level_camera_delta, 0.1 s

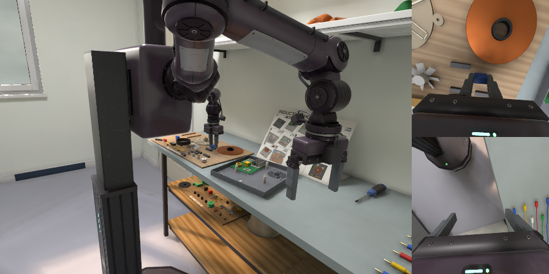R 248 253 484, 0 100 0, 94 0 34, 110. L 53 411 1287, 3 100 1, 69 -2 -72, 29. Base. Camera 466, 1 27 96, 100 -2 0

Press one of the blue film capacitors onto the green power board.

R501500500 L548495457501499497472 B500500500
